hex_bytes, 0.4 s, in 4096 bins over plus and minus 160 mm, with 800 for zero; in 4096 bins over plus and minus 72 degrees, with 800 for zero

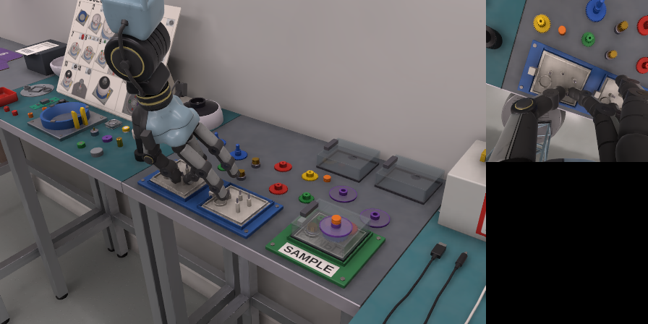R -143 505 799, 12 97 19, 93 -4 -35, 2, tips 0 -14 176, 30 96 176, 0 11 178, -30 96 176. Camera 1348, -2 52 86, 100 5 0

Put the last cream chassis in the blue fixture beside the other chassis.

7FF7F18387E07B87F4FFF800800800800800800800800800800800800
